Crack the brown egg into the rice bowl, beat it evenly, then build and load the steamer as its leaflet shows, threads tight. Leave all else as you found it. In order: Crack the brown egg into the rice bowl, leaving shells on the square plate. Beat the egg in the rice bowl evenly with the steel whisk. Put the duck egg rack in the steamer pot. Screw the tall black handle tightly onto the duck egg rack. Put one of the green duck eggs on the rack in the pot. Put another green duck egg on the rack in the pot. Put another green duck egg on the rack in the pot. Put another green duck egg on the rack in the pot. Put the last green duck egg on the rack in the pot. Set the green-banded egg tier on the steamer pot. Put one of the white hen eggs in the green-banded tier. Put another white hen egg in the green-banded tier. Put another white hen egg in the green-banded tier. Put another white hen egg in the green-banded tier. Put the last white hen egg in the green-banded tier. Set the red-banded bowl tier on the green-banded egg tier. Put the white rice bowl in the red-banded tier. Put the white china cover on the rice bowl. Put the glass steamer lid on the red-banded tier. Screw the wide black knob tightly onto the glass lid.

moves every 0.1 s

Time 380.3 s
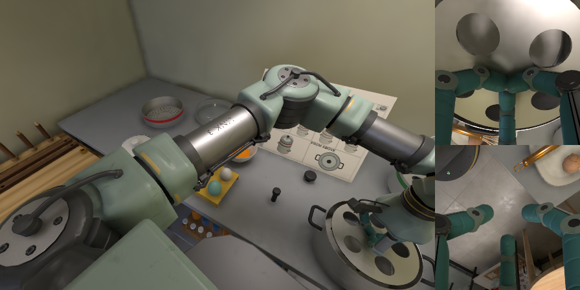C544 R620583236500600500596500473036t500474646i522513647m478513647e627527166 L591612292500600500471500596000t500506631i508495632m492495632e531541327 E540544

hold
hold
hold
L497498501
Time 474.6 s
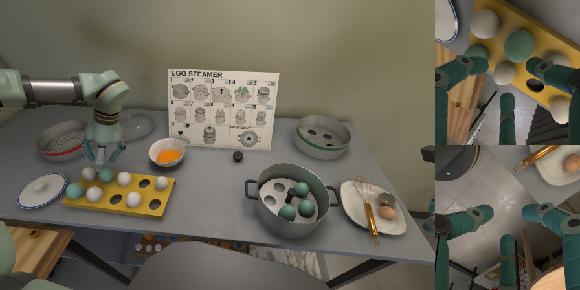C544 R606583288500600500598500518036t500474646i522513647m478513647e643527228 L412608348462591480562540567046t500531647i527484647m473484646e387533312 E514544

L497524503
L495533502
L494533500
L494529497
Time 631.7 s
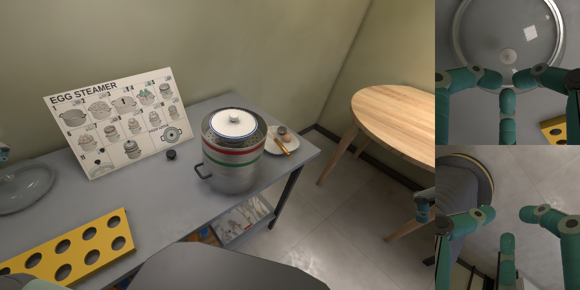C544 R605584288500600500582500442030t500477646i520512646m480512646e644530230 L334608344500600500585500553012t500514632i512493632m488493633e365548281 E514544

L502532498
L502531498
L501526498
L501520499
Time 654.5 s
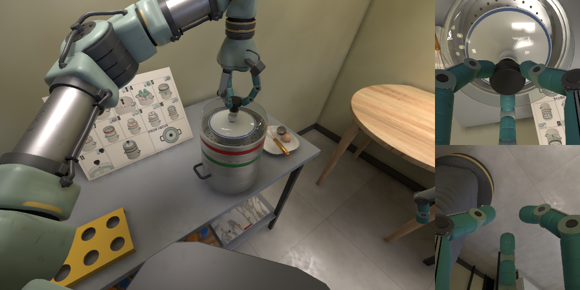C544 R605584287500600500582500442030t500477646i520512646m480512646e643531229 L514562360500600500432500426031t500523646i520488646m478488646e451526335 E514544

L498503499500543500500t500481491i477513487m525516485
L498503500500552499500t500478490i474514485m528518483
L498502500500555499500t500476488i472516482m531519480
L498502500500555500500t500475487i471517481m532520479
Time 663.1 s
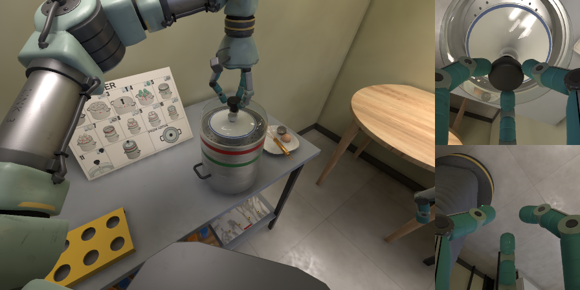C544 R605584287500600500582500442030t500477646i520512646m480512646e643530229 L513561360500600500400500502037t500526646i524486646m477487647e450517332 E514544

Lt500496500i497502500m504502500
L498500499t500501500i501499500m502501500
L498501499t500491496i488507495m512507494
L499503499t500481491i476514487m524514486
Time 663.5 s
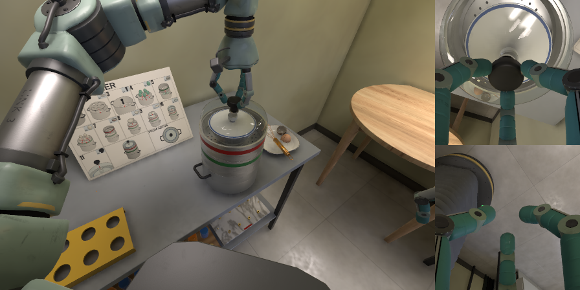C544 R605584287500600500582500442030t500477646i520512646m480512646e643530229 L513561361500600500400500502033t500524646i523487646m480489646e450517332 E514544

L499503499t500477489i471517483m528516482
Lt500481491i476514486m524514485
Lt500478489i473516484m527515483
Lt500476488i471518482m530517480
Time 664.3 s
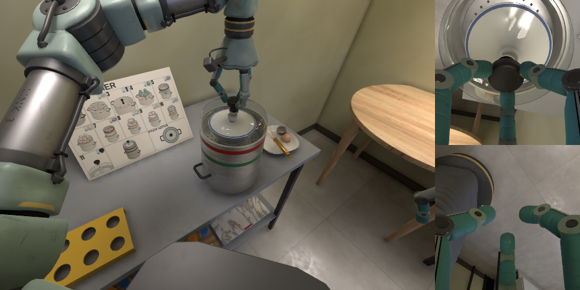C544 R605584287500600500582500442030t500477646i520512646m480512646e643530229 L513562361500600500404500527030t500522645i521487645m481489646e449517332 E514544

L498502499500555500500
L498502499500556500500
L498503499500556500500
L498502500500556500500
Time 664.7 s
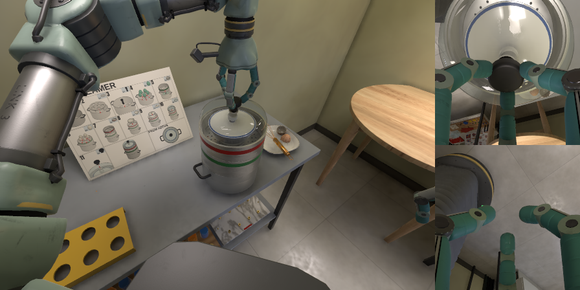C544 R605584287500600500582500442030t500477646i520512646m480512646e643530229 L513562361500600500434500575030t500522645i522487645m481489646e449514331 E514544

L498502500500556500500
L498502500500555500500
L498503500500555500500
L498503500500556500500
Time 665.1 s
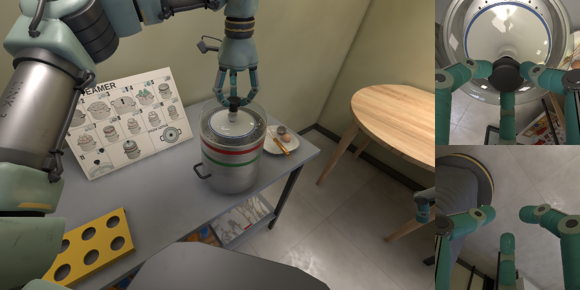C544 R605584288500600500582500442030t500477646i520512646m480512646e643530230 L513562361500600500503500600030t500522645i522487645m481489646e450512331 E514544

L499502500500556500500
L499502500500556500500
L499502500500556500500
L499503500500556500500
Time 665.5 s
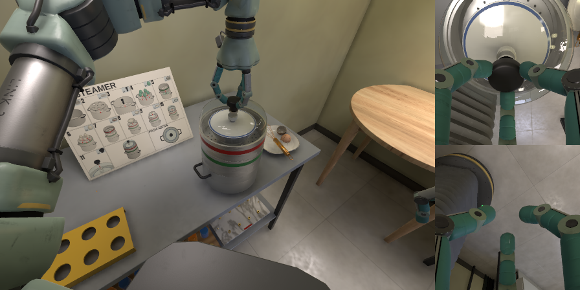C544 R605584288500600500582500442030t500477646i520512646m480512646e644530230 L514562361500600500564500577030t500522645i522487645m481489646e450511330 E514544

L499503500500556500500
L499502500500555499500
L499502500500556499500
L499502500500556499500
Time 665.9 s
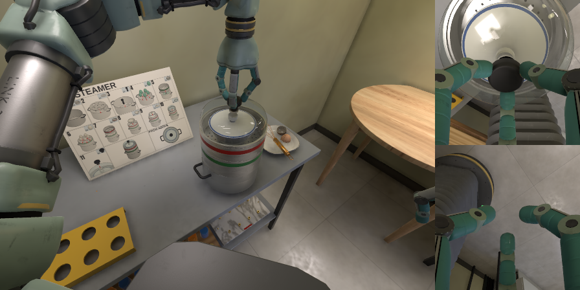C544 R605584288500600500582500442030t500477646i520512646m480512646e644530230 L514562361500600500598500521030t500522645i522487645m481489646e450509329 E514544

L499502499500556500500
L499503499500556500500
L499502499500556500500
L499502499500556500500
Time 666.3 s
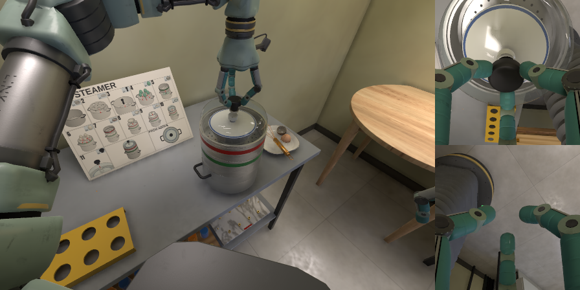C544 R605584287500600500582500442030t500477646i520512646m480512646e644530230 L514562361500600500593500464030t500522645i522487645m481489646e451508329 E514544

L499502499500556500500
L499503499500556500500
L499503498500556500500
L499502498500556500500
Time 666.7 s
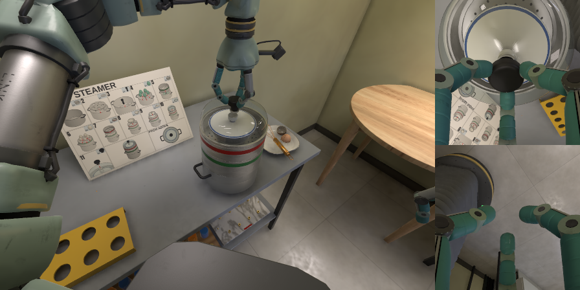C544 R605584287500600500582500442030t500477646i520512646m480512646e644530229 L514562361500600501544501410030t500522645i522487645m481489646e451507328 E514544

L499502498499556500500i470520480
L499502498499550500500
L499502498499533500500
L499502498500516500500
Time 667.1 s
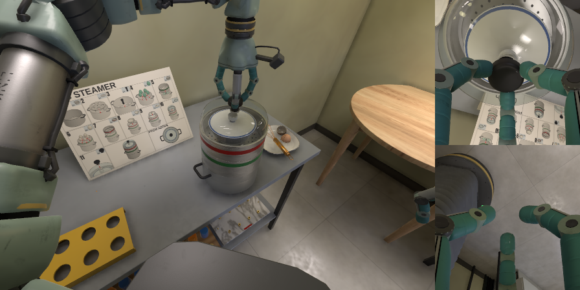C544 R605584287500600500582500442030t500477646i520512646m480512646e644530229 L513562361500600500493500400030t500522645i522487645m481489646e451506327 E514544

hold
hold
L499499499500500500500t500478489i473519482m529516481
Lt500490496i487509494m514508493
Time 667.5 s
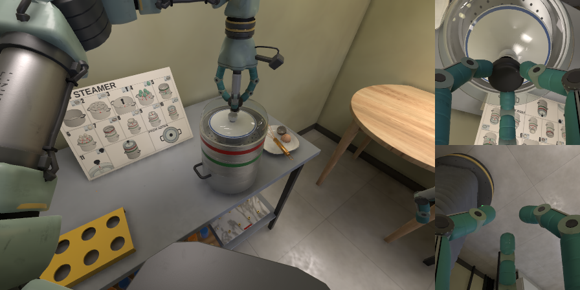C544 R605584287500600500582500442030t500477646i520512646m480512646e644530229 L513562361500600500491500400031t500523645i522487645m481489646e451506327 E514544

Lt500501500i500500501m500500501
Lt500502500i501499500m499499500
Lt500502500i502498500m498498500
Lt500503499i503498499m497498499
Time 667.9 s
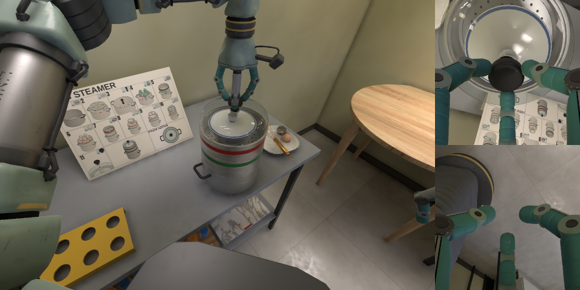C544 R605584287500600500582500442030t500477646i520512646m480512646e643530229 L513562361500600500491500400036t500526646i524486646m479487646e451506327 E514544

Lt500505500i505497500m494496500
Lt500505501m493496501
Lt500504501i502499501m495498501
hold
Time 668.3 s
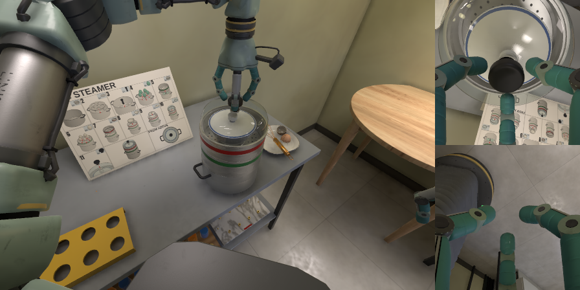C544 R605584287500600500582500442030t500477646i520512646m480512646e643530229 L514562360500600500491500400047t500531646i528483646m472484647e451506327 E514544

L498498498
L499498498500485500500t500501500
L499498499500464500500
L499498499500445500500
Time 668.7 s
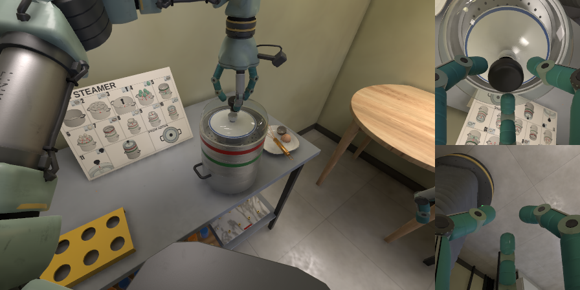C544 R605584287500600500582500442030t500477646i520512646m480512646e643530229 L514562360499600500516500401048t500532646i528484646m472484647e451506327 E514544

L499499500500438500500
L499499499500436500500
L498499500500436500500
L498499499500436500500
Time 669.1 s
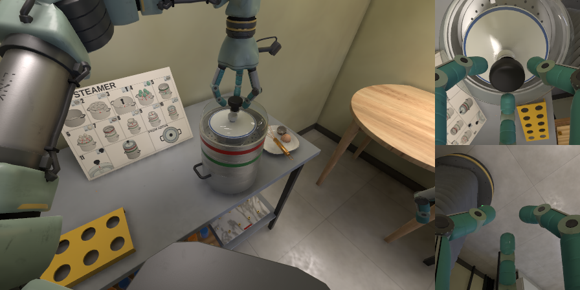C544 R605584287500600500582500442030t500477646i520512646m480512646e643530229 L514562361499600500580500440048t500532646i528484646m472484647e451507328 E514544

L498499499500436500500
L498499499500436500500
L498499499501436500500
L498499499501436500500
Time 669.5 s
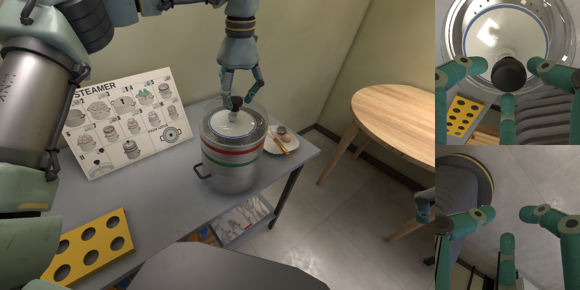C544 R605584287500600500582500442030t500477646i520512646m480512646e643530229 L514562361500600500600500503048t500532646i528484646m472484647e451508328 E514544

L498499499500436500500
L498499499500436500500
L498499499500436500500
L498499499500436500500
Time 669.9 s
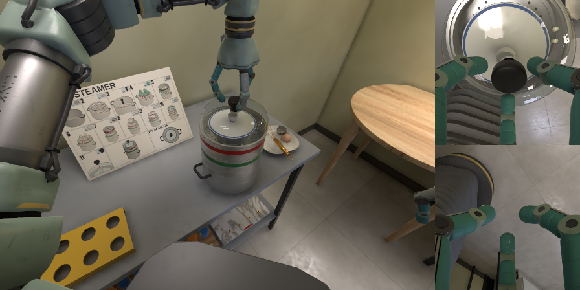C544 R605584287500600500582500442030t500477646i520512646m480512646e643530229 L513562361500600500562500578048t500532646i528484646m472484647e450509328 E514544

L498499499500436500500e502508504
L498499499500436500500
L498499498500435500500
L498499498500435500500
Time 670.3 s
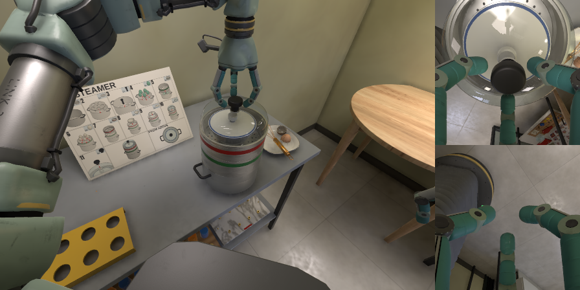C544 R605584287500600500582500442030t500477646i520512646m480512646e643530229 L513562361500600500499500600048t500532646i528484646m472484647e450511330 E514544

L498499498500436500500
L499499499500436500500
L499499499500436500500
L498499499500436500500
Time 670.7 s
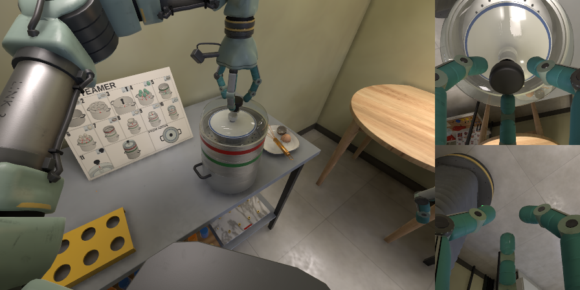C544 R605584287500600500582500442030t500477646i520512646m480512646e643530229 L513562361500600500423500564048t500532646i528484646m472484647e449512330 E514544

L498499498500437500500
L498499498500451500500
L499499498499472500500
L499498499
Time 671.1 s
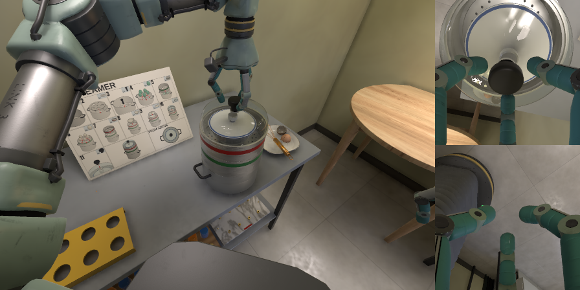C544 R605584287500600500582500442030t500477646i520512646m480512646e643530229 L513562360500600500401500516048t500532646i528484646m472484647e449514331 E514544

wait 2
Lt500499500i499501500m502501500
Lt500496500i496503500m505502500
hold
Lt500496500i496502500m505502500
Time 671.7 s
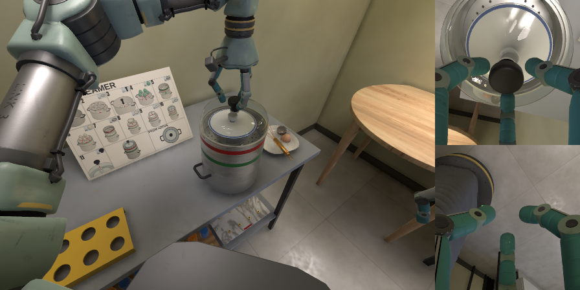C544 R605584287500600500582500442030t500477646i520512646m480512646e643530229 L513561360500600499401500516043t500530646i526485646m475485647e450514331 E514544

Lt500496500i496502500m505503500
Lt500496500i496502500m500500499
Lt500496500i496502500
Lt500496501i501500500m499499500
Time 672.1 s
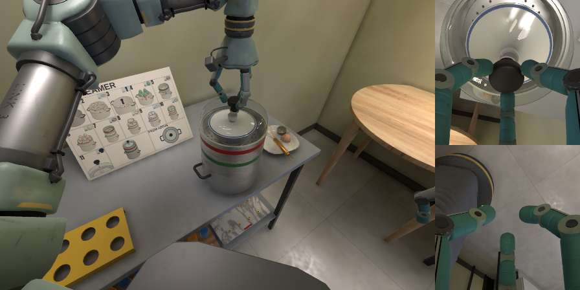C544 R605584287500600500582500442030t500477646i520512646m480512646e643530229 L513561360500600499401500516036t500525646i523487647m477487647e450513331 E514544

Lt500496500
L498501499t500495498i492505497m508504498
L499502499t500490495i483510493m516509493
L499503499t500489495i481511492m517510492
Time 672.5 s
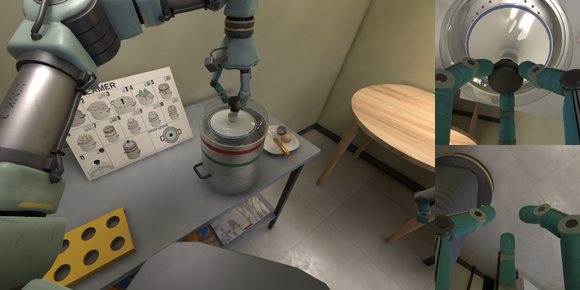C544 R605584287500600500582500442030t500477646i520512646m480512646e644530229 L513562360500600500401500516032t500522646i521488646m477487646e449514331 E514544

L499503499t500487493i480511489m519511490
Lt500484492i477513487m522513488
Lt500481491i474514485m525514486
L498502500500513500500t500479489i471516482m528516483
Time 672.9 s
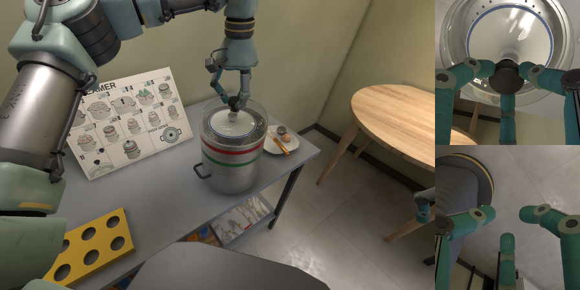C544 R605584287500600500582500442030t500477646i520512646m480512646e643530229 L513562360500600500401500516031t500522645i521489646m478488646e449514331 E514544

L498503500500531500500t500476487i468517479m531517480
L498502500501547500500
L498502500500554500500i469518479m532517480
L499502500500555500500
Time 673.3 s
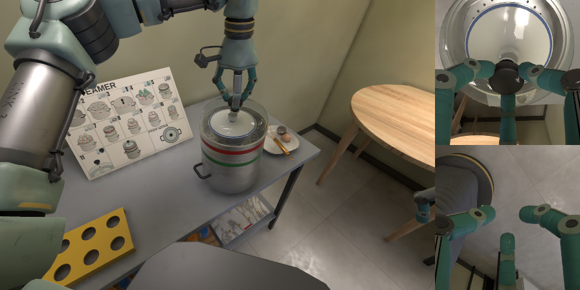C544 R605584287500600500582500442030t500477646i520512646m480512646e643530229 L513562361500600500418500557030t500521645i520488646m477488646e449513331 E514544

L499503500500556500500
L499502499500556500500
L499502499500556500500
L499502499500555500500
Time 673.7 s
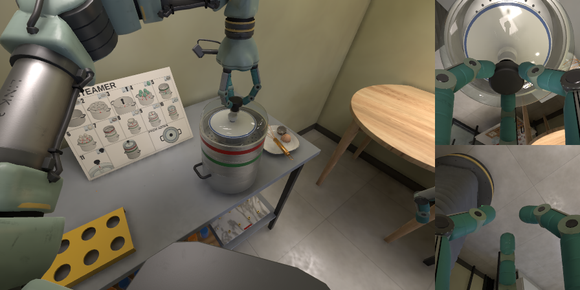C544 R605584287500600500582500442030t500477646i520512646m480512646e643530229 L513562361500600500471500596030t500521645i520489645m478488646e450511330 E514544

L498502499500556500500
L498502499500556500500
L498503499500556500500
L499503499500556500500
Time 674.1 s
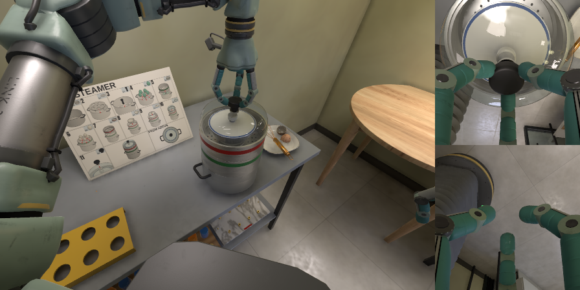C544 R605584287500600500582500442030t500477646i520512646m480512646e643530229 L513562361500600500536500593030t500521645i520489645m477488646e450509329 E514544

L498502499500556500500
L498502499500556500500
L498502499500555500500
L498503499500555499500
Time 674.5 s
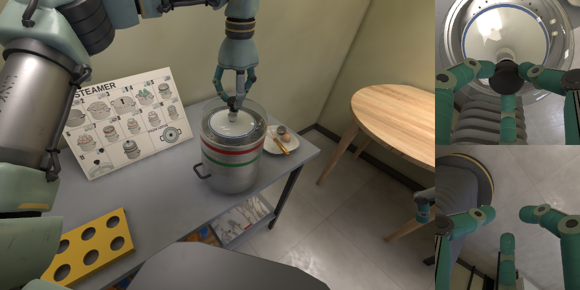C544 R605584287500600500582500442030t500477646i520512646m480512646e643530229 L513562361500600500586500552030t500521645i520489645m477488646e450508329 E514544

L498503499500556500500
L498502499500556500500
L498502499500556500500
L498503499499556500500
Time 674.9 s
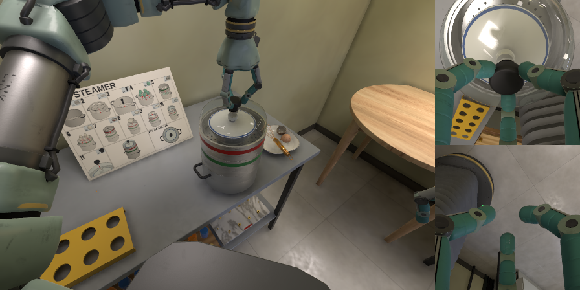C544 R605584287500600500582500442030t500477646i520512646m480512646e643530230 L514562361500600500599500488030t500521645i520489645m477488646e450507328 E514544

L498503499500556500500
L498502499500556500500t500477488i470519479m532517479
L498502499500556500500
L498502499500556500500
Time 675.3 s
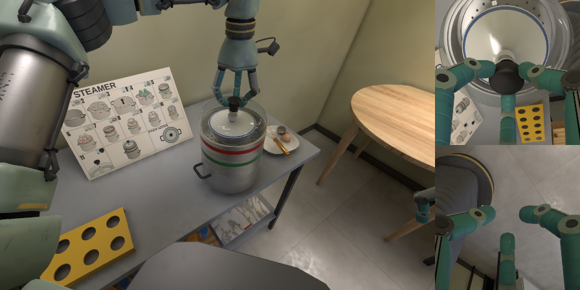C544 R605584288500600500582500442030t500477646i520512646m480512646e643530230 L514562361500600500571500429030t500521645i520489645m478488645e451507328 E514544

L498503499500555500500
L498502499500555500500
L498502500499556500500
L499502500500554500500
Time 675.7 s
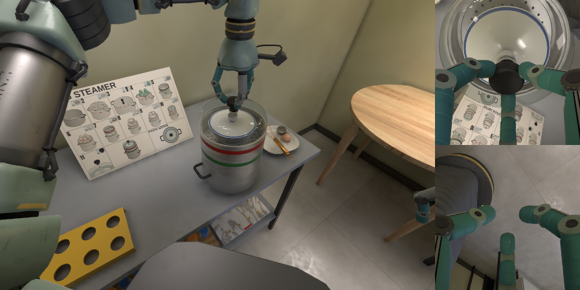C544 R605584288500600500582500442030t500477646i520512646m480512646e643530230 L514562360500600500512500401030t500521645i520489645m478488645e451506328 E514544

L499503500500539500500
L499502500500521500500
hold
hold
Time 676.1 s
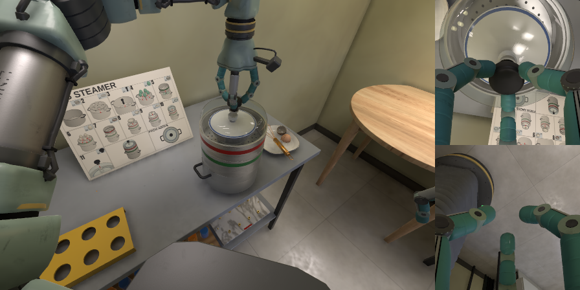C544 R605584288500600500582500442030t500477646i520512646m480512646e644530230 L514562361500600500478500402030t500521645i520489645m478488645e451506327 E514544

hold
L498499499t500481491i475516484m527514485
Lt500493497i490507496m511506496
Lt500501500i501500500m499500500
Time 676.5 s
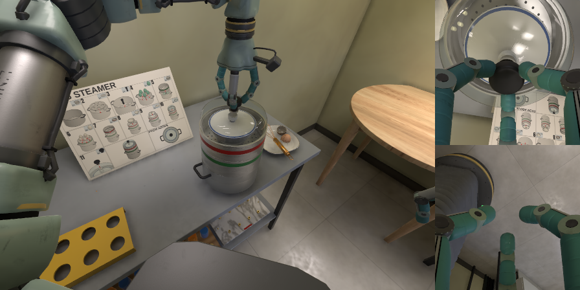C544 R605584287500600500582500442030t500477646i520512646m480512646e643530229 L513562360500600500478500402031t500522645i521489646m478488646e451506327 E514544

Lt500502500i501499500m498499500
Lt500502500i502498500m498498500
Lt500503500i503498500m497498500
Lt500507500i505496500m495497500
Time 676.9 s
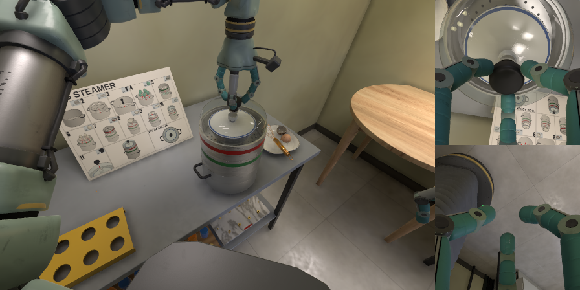C544 R605584287500600500582500442030t500477646i520512646m480512646e643530229 L513562360500600500478500402037t500525646i523488646m475486646e451506327 E514544

L499499499t500506501i505496501m497497501
Lt500505501m499498501
hold
hold
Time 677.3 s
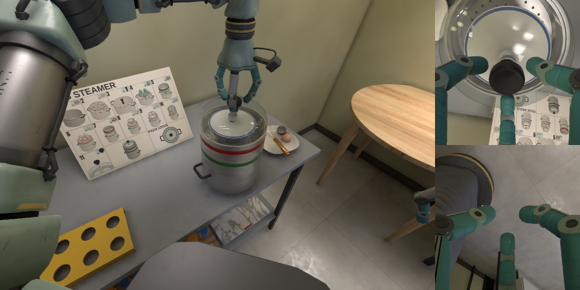C544 R605584287500600500582500442030t500477646i520512646m480512646e643530229 L513562360500600500478500402048t500532647i528484647m472484647e451506327 E514544

L499498499
L498497499500498500500
L498497499500480500500
L498498499500458500500
L499499499500441500500
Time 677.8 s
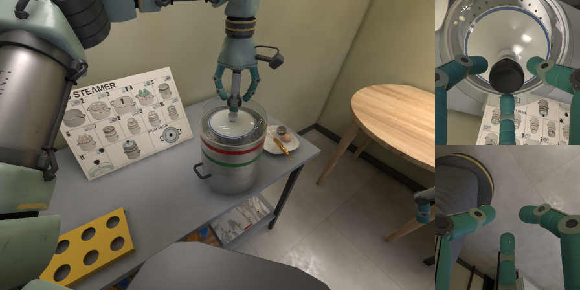C544 R605584287500600500582500442030t500477646i520512646m480512646e643530229 L513562360500600500489500401048t500532647i528484647m472484647e451505327 E514544

L499499499500435500500
L499499499500434500500
L499499499500433500500
L498499500500433500500
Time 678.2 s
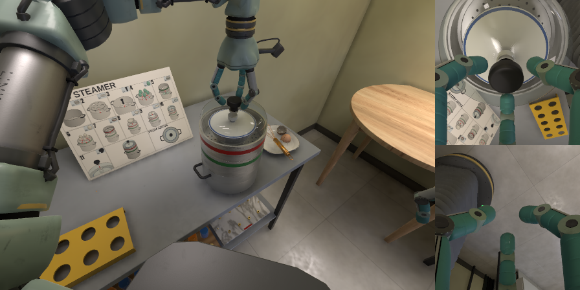C544 R605584287500600500582500442030t500477646i520512646m480512646e643530229 L514562360500600500569500428048t500532647i528484647m472484647e451506327 E514544

L498499500500433500500
L498499499500433500500
L498499499500433500500
L498499499500434501500
